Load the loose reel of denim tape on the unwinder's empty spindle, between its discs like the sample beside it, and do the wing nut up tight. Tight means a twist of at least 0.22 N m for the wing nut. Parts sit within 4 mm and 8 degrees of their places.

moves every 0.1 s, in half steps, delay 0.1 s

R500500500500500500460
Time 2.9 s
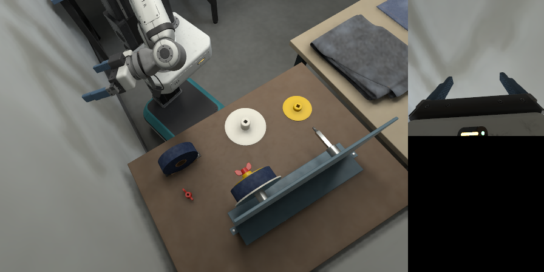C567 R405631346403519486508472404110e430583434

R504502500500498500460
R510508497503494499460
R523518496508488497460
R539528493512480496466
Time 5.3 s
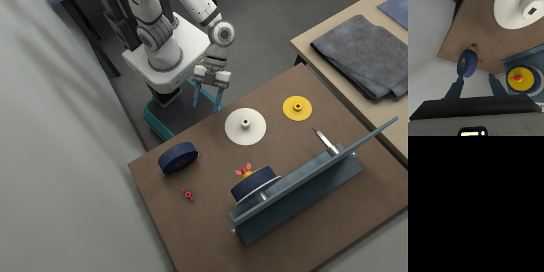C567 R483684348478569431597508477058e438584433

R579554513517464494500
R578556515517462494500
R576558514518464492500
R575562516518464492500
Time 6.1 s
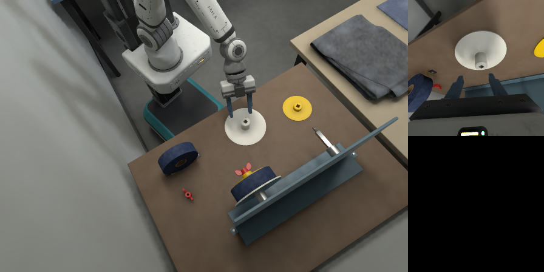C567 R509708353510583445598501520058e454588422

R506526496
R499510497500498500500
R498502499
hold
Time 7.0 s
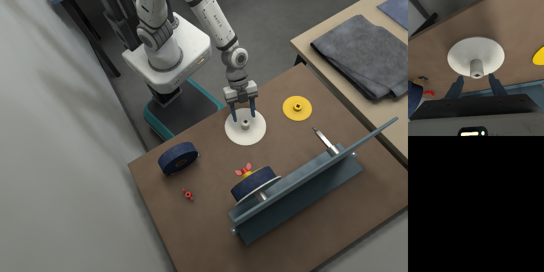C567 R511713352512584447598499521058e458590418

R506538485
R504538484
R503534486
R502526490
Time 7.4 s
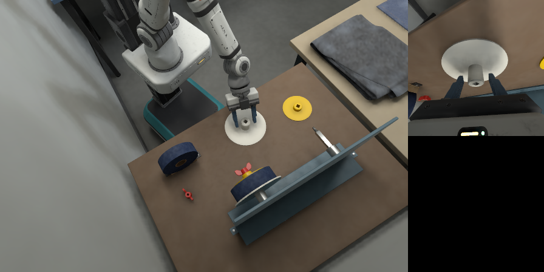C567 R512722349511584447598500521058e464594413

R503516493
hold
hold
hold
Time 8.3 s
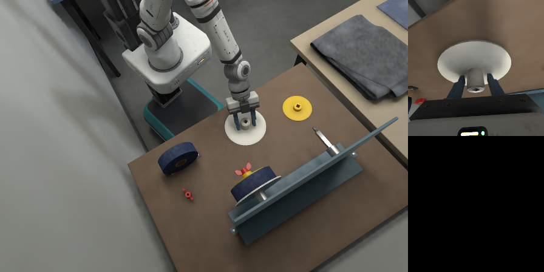C567 R512723348512584447598500521038e465595411

R500500500500500500460
R497500501500500500464
hold
R500492500
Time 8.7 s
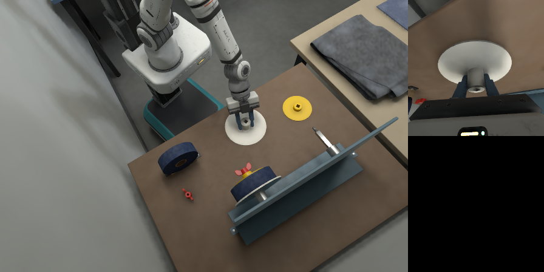C567 R512723349512584447598500521036e465595412

R500482500501502498500
R505466498498508493500
R512454496498514489500
R523450496496522481500
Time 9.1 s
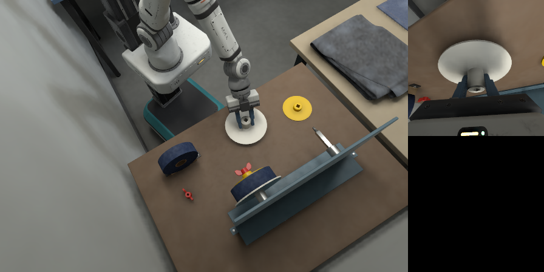C567 R513718348513583446599496516036e462593414

R527456495496526477500
R529466496497528473500
R530470494495528473500
R530474494495528473500
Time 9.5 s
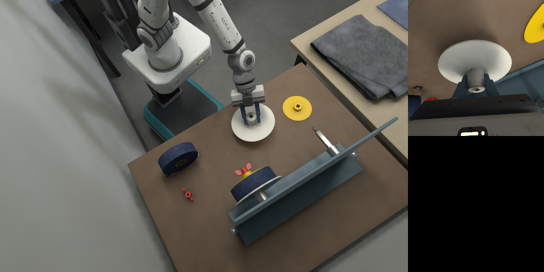C567 R519710347516579441598479497036e461592417

R529476496495526473500
R529480496496526471500
R529480496496528471500
R529482496496528471500
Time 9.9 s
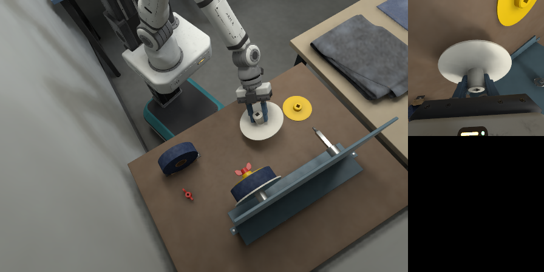C567 R526705346519574435588457478036e462592418

R529482496496526471500
R527484495496526471500
R527484495496526471500
R527484497495526473500
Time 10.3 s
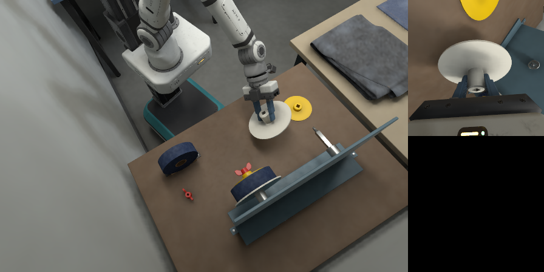C567 R531703345521568430574442465036e465593419

R525484497495526473500
R525486497494524470500
R526486495494524470500
R523486496494524470500
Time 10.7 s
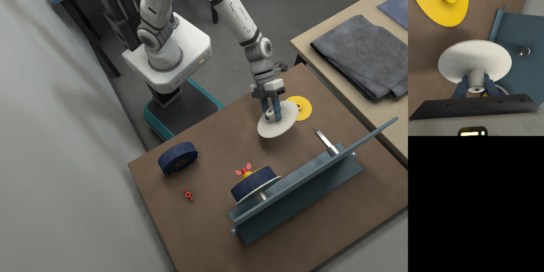C567 R536700344520562424554428456036e469594419

R523486496496526471500
R523486496495524468500
R523486496495524468500
R522488498494524470500
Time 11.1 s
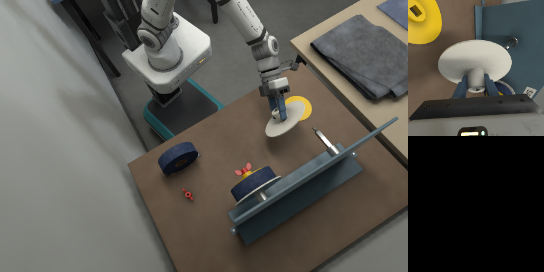C567 R541697343519555419529418451036e473596419

R521488495494524470500
R521488495494524470500
R521488495495524468500
R521488495495524468500
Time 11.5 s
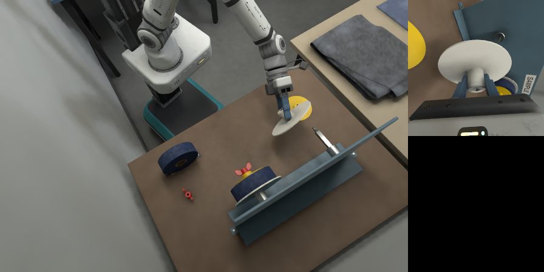C567 R546695342515547413498412452036e477599420

R519488494494522470500
R519488494494522470500
R522488493495522468500
R521490491495522468500
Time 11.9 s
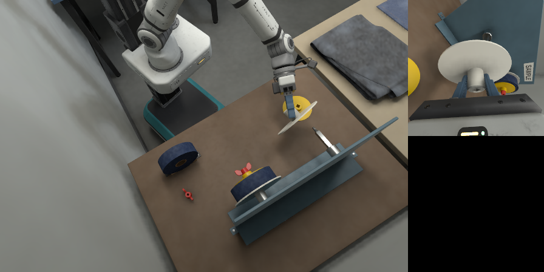C567 R550693341510541410472414458036e482602419

R522488487493522467500
R525488486494520470500
R529490481494518472500
R526492478495512479500
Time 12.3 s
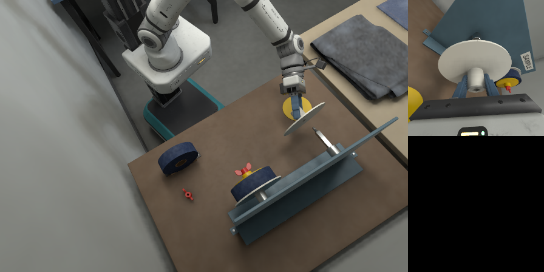C567 R555691337505536407449420467036e487606418

R522494476496506488500
R513496483498502495500
R505498491
R501498498
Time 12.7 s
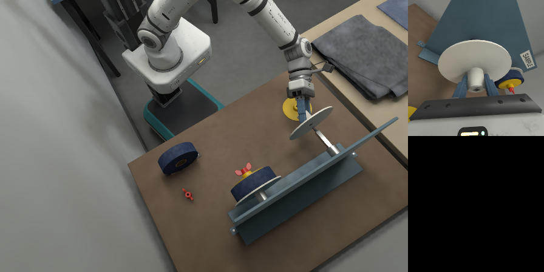C567 R558691334504535406446422469036e490608416

hold
hold
R501500498
R502502494499500502500
R504504491
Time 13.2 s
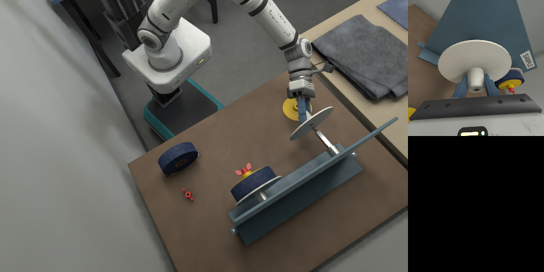C567 R558691333504535406447421469036e490609416

R505502491
R505500491
R505498491
R505498491
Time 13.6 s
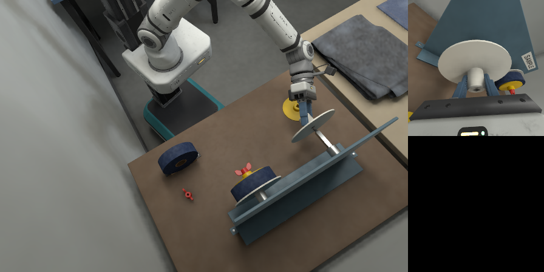C567 R559691331504535406447421469036e491610415

R505498491
R505498491
R506500489
R506500489
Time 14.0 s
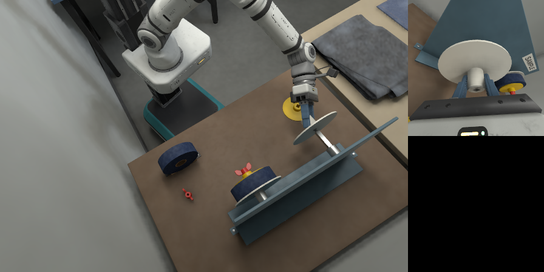C567 R560691330504535406447421469036e491611414

R505498491
R505498491
R504498491
R504500491
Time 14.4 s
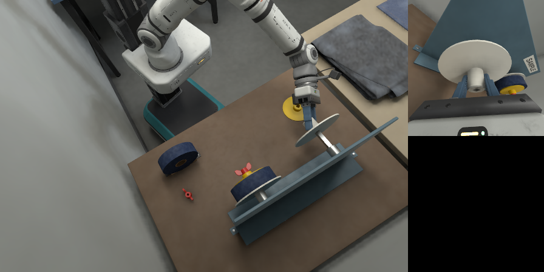C567 R561691328504535406447421469036e492612413

R502498494500500500500
hold
hold
R505498491
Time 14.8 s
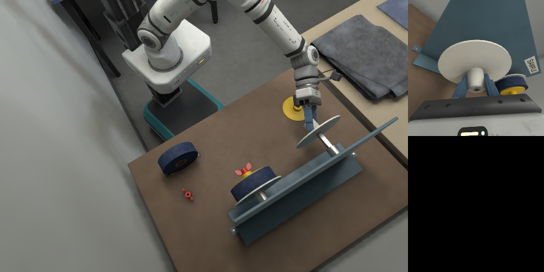C567 R562691327504535406447421468036e492612412

R512498479
R519498467
R522498459
R524498460500500500500
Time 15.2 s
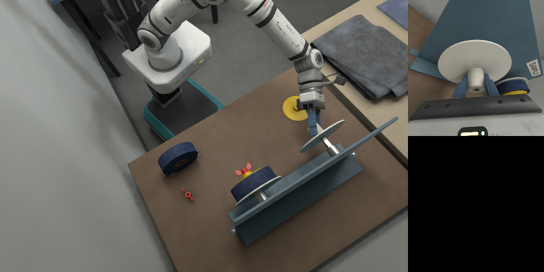C567 R566691320504535406447421468036e494616409

R520498465
R514498475
R508498484
R505498491
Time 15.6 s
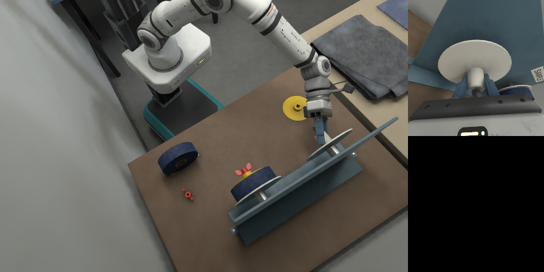C567 R568691315504535406447421468036e496619406

hold
hold
R500500500
hold
hold
hold
R500498500
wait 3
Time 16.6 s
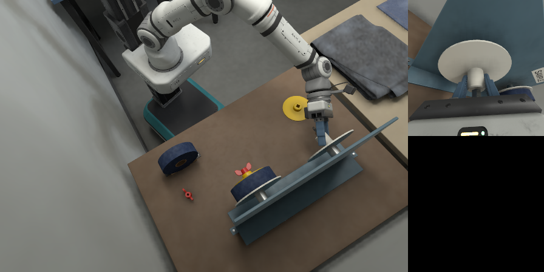C567 R568691315504535406447421468036e496619406

R500498500500500500522
R500500500
hold
hold
hold
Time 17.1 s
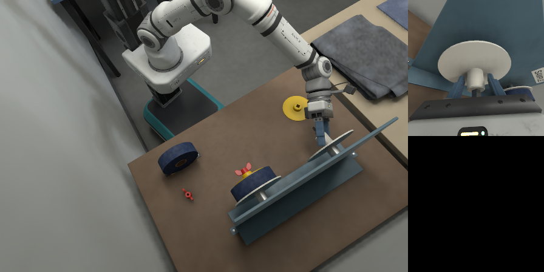C567 R568691315504535406447421468058e496619406

R495500507
R489498517
R477496538
R464498561
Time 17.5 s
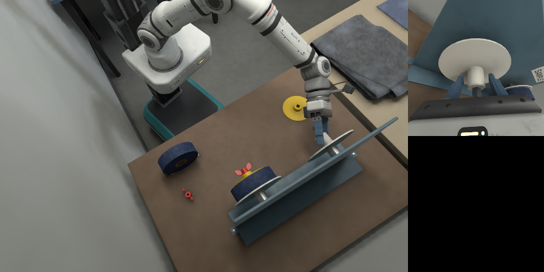C567 R567691317504535406447421468058e495617408

R446500576501506496500
R426498577502514490500
R413496561504524484500
R408494540503530480500
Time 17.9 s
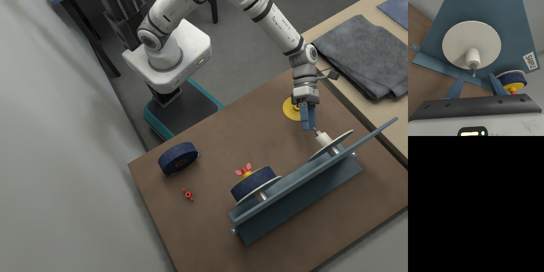C567 R555691332500536407442424471058e489608416

R414492519504534478500
R419492505504534478500
R422492496506536479500
R424492492506536479500
